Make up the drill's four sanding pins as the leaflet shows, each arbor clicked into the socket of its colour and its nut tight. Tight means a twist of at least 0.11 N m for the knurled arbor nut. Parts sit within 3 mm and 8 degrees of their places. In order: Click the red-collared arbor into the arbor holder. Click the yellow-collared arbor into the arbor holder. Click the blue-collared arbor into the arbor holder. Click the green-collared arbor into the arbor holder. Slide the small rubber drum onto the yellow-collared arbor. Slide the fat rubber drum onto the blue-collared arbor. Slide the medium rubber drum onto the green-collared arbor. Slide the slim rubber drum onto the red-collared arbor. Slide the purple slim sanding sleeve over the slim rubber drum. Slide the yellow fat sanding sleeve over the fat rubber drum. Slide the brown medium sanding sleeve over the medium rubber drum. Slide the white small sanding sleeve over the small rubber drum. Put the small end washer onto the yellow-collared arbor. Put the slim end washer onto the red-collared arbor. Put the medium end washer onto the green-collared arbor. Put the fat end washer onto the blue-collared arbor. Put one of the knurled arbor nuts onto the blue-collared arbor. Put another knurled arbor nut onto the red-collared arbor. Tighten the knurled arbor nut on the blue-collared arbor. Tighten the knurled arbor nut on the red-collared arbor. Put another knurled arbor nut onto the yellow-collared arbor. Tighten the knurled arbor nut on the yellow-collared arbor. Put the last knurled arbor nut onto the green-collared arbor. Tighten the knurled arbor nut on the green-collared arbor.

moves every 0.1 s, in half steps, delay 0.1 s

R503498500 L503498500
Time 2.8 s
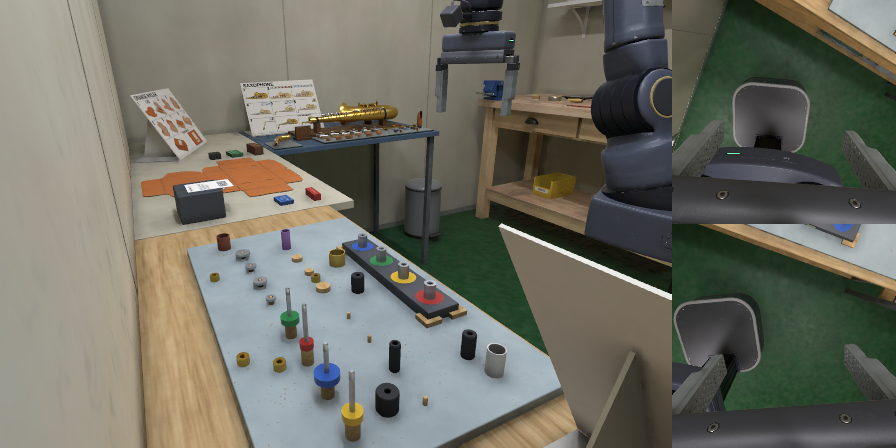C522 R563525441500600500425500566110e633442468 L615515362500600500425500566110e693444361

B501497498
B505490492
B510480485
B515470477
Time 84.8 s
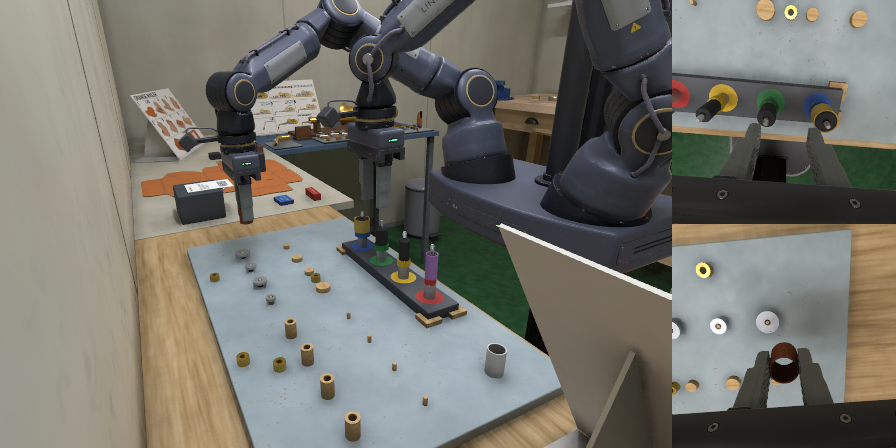C522 R460570438500600500457500590025e506479493 L519558418500600500457500590042e578450402

R599468465e530458498 L543492397
R599472465e530464495 L543498400
R596476467e529468491 L544502401
R596478467e528470486 L543506402
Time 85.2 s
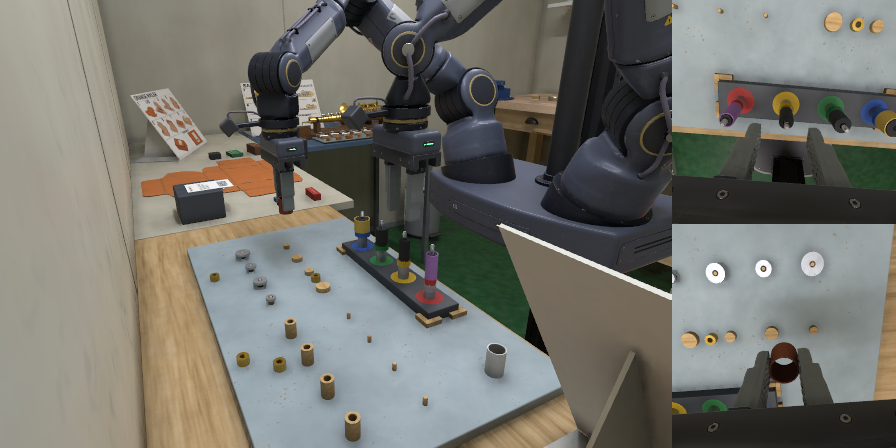C522 R480563430500600500457500590025e513469492 L528557396500600500457500590042e588447390

R599478465e528470484 L543508400
R602482465e527476479 L543514400
R602486465 L543520400
R596492467 L543528402
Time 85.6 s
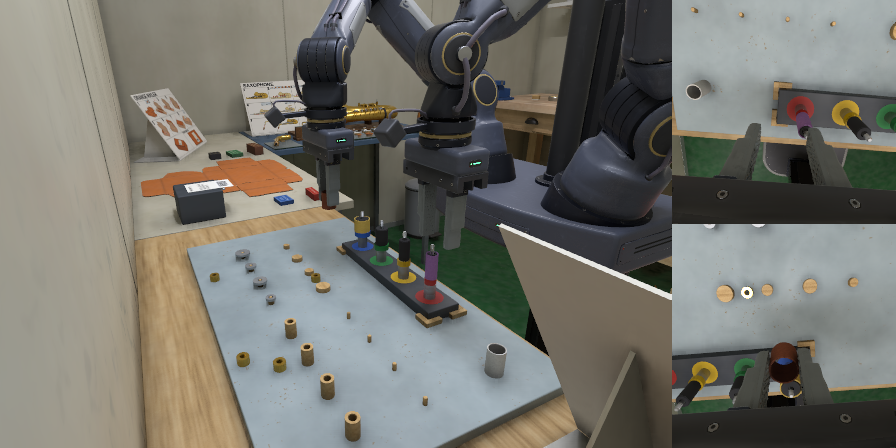C522 R501559423500600500457500590025e520462489 L537559375500600500457500590042e594447381

R583500471 L541536409
R565510478 L534546417
R542522487 L529558430
R519520494 L522562452
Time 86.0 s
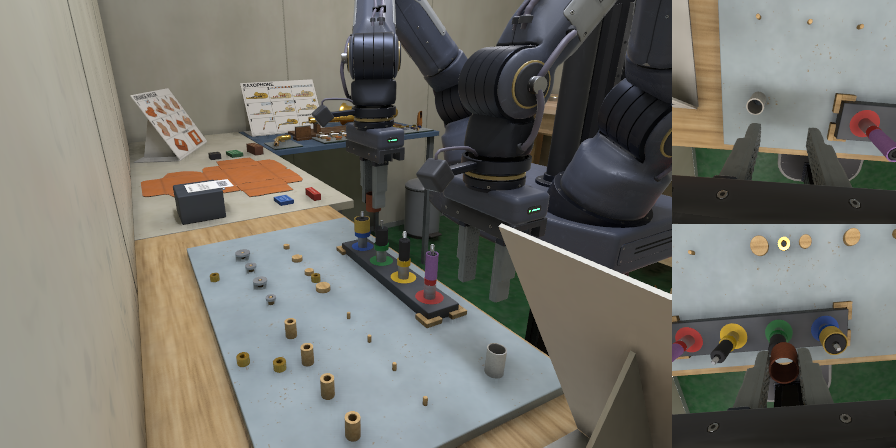C522 R519559417500600500457500590025e524459483 L546567355500600500457500590042e595450373

R506510500 L510552478
L503534495
L501514502500498503500
hold
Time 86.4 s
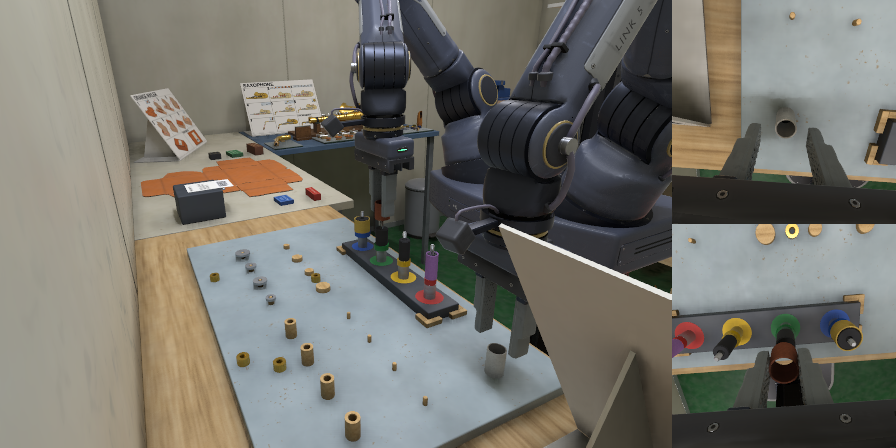C522 R521562416500600500457500590025e524460481 L548578348501600500457500590042e589455368

hold
hold
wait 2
R501500504 L500498503
hold
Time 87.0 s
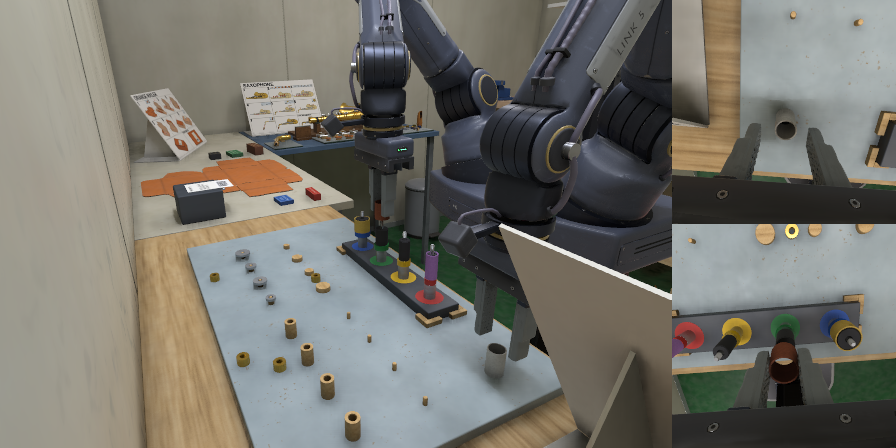C522 R521562416500600500457500590025e524460481 L548579348499600500457500590042e589455367

hold
hold
R501512502 L500520503500502500493
R500526500 L500540503
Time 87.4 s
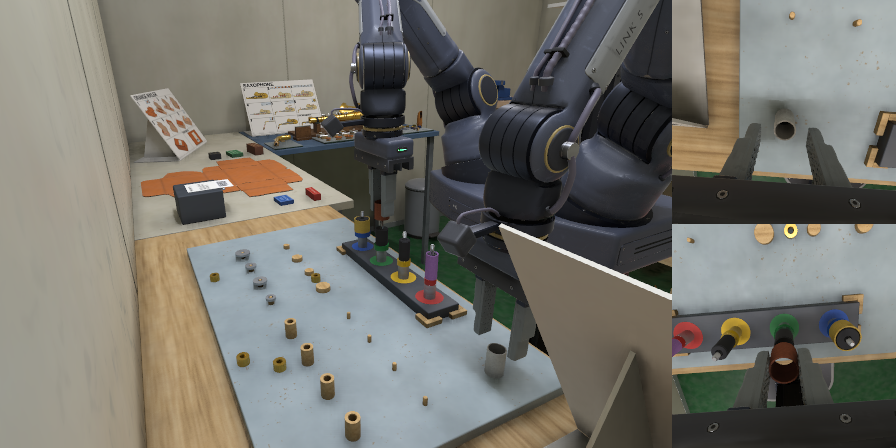C522 R521562416500600500457500590025e524460482 L548579348499600500457500590042e589455367

R498528501 L500540503
R500522503 L500526503
R503522503 L503510503
R503526503
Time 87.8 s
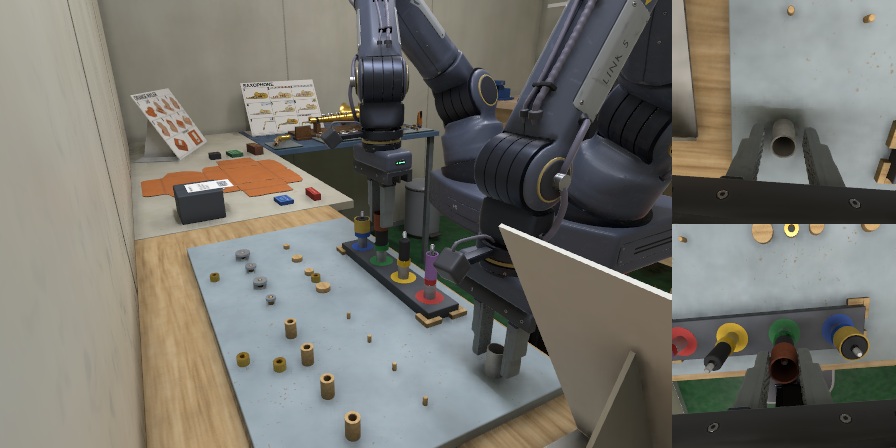C522 R521568416501600500457500590025e523462479 L548586349500600500457500590035e584460365

R501526502
R501522502
R501516502e491512492
R501510502e492510497
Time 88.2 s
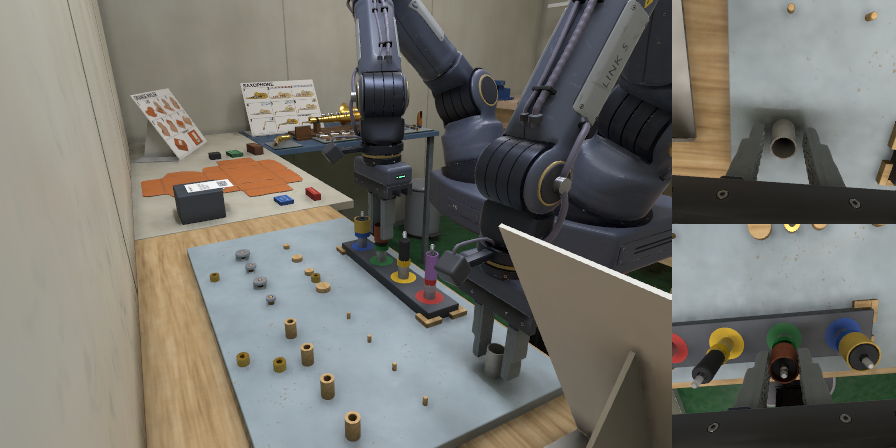C522 R521573416501600500457500590025e521464477 L548587349499600500457500590035e584460365

Re496506498
hold
hold
R501502502500500500513 L501500502499500498482
hold
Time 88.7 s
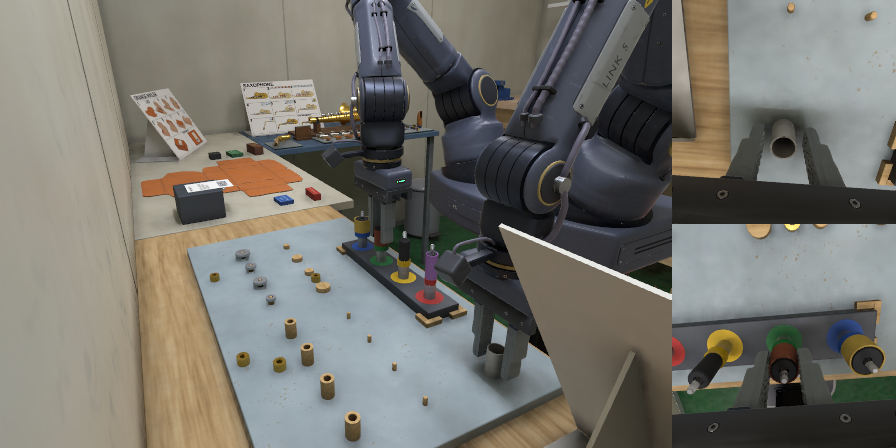C522 R521574416500600500457500590025e520465476 L548587349499600500457500590035e584460365

hold
L500498500
R501498502
hold
